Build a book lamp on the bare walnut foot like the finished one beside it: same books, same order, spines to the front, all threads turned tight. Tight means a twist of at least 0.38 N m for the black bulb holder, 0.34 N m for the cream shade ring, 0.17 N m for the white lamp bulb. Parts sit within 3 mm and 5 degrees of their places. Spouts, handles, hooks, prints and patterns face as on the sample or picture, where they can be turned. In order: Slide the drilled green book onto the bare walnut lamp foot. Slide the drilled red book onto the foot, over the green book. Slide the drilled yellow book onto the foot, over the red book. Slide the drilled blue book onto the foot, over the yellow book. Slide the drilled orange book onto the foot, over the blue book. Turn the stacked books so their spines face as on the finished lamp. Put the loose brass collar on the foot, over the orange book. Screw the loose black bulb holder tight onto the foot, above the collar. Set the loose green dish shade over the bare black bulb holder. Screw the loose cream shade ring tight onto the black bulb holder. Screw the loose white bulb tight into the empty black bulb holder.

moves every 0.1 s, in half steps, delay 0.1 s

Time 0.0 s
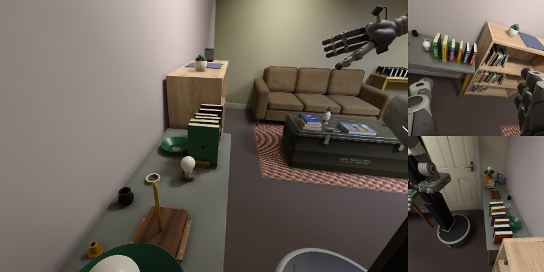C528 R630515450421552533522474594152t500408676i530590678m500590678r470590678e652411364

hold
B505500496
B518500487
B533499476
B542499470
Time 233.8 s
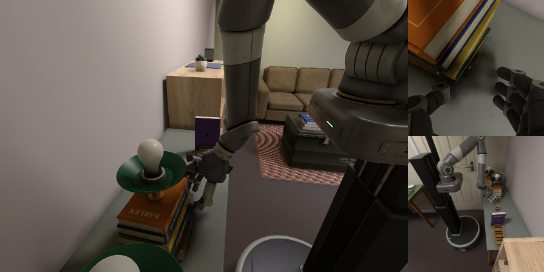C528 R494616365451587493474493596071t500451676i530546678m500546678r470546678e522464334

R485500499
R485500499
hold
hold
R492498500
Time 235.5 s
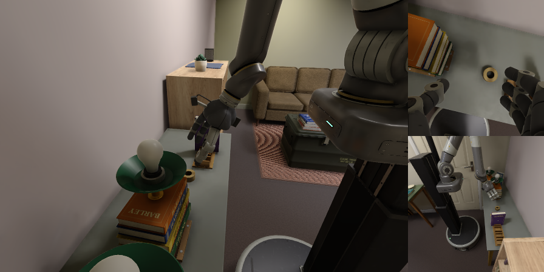C528 R500581388454589502500498600099t500438676i530560678m500560678r470560678e545430352

R497442535499520494500e578452550
R498450529499516494500e567464547
R499460523497514497500
R498470519498510498500
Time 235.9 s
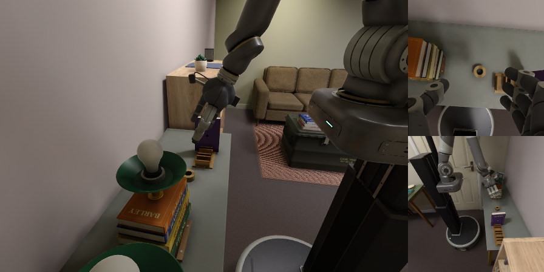C528 R499568395458591506515500599099t500438676i530560678m500560678r470560678e564418364

R498484509500506498500
R498494502
hold
hold
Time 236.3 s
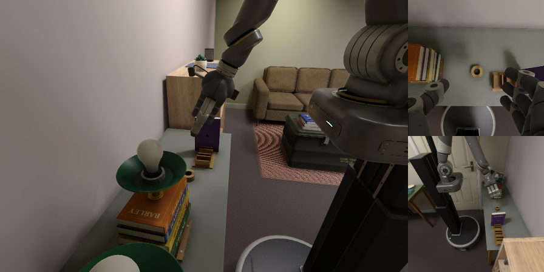C528 R499565397460591508519500598099t500438676i530560678m500560678r470560678e569416367

hold
hold
hold
hold
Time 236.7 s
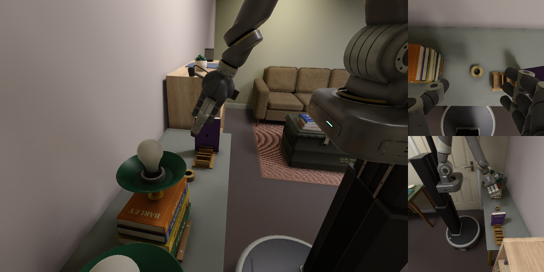C528 R499565397460591508519500598099t500438676i530560678m500560678r470560678e569416367

hold
hold
hold
hold
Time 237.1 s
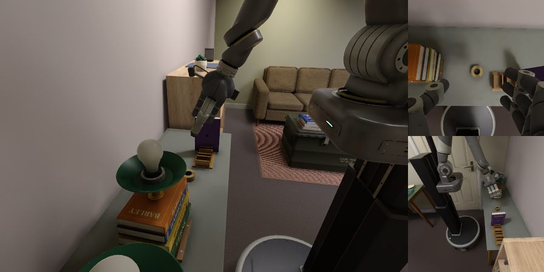C528 R499565397460591507518500598099t500438676i530560678m500560678r470560678e569416367

done
